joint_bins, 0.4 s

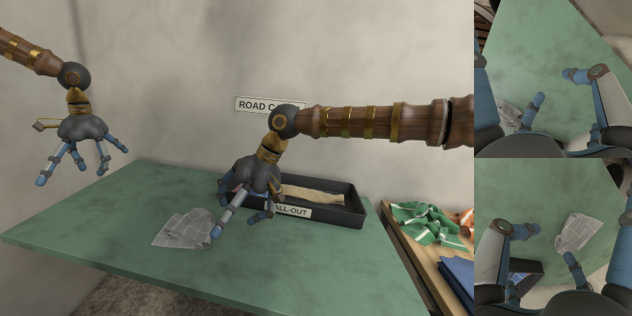R joints 54 67 -115 118 64 -61 -11, 509 -73 108, 0 35 -94, 17 92 34, 70, tips 0 -45 179, 146 0 158, 0 45 179, -146 0 158. L joints 73 91 -123 117 75 -61 -49, 517 428 148, 0 0 -100, 11 99 0, 55, tips 0 37 179, 146 0 157, 0 -37 179, -146 0 157. Torso joints 478. Base. Camera -42 -196 485, 90 22 -36, 26 -96 6

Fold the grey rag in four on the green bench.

127 129 128 128 128 127 127 78 128 132 128 128 128 128 128 124 128 128 128 128 126 126 129 132 125 126 138 58 128 123 128 128 128 128 128 131 128 128 128 128 128 128 128 128
